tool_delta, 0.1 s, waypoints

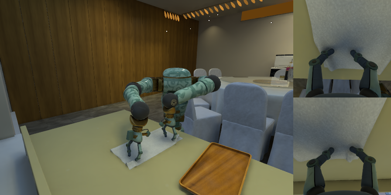R -54 342 489, -17 97 -18, 71 -1 -71, 28, tips 0 -20 96, 0 19 97. L 100 340 631, 0 100 0, -67 0 74, 29, tips 0 20 96, 0 -19 97. Camera 1152, 0 24 97, 100 1 0

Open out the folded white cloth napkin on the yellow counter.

R501499504500499500501t500500500i500501501 L490499501500500501501t500500501i500499500
